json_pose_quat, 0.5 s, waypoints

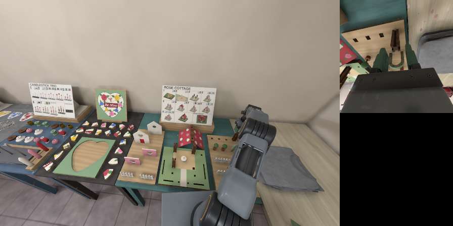R 542 -370 121, 0 0 -100, -16 -99 0, 42. Base. Camera 24 163 766, 75 -3 -66, -4 -100 0
{"arm": {"position": [0.542, -0.370, 0.121], "rotation": [0.002, -0.997, 0.078, -0.001], "gripper": 0.042}, "base": [0.000, 0.000, 0.000]}

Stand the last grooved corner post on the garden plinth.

{"arm": {"position": [0.544, -0.369, 0.072], "rotation": [0.000, -0.997, 0.076, -0.001], "gripper": 0.014}}
